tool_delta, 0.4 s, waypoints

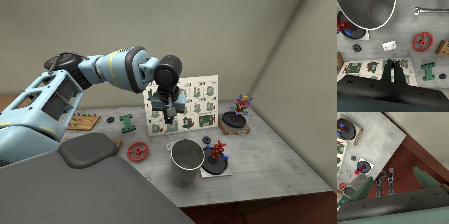R 462 138 113, 0 100 0, 81 0 -59, 110. L 3 327 318, 1 100 7, -99 0 14, 9. Base. Head 36 41. Camera 522, 0 66 75, 100 0 0

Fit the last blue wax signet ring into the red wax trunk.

R500500500 L572375522507485548497 B500500500
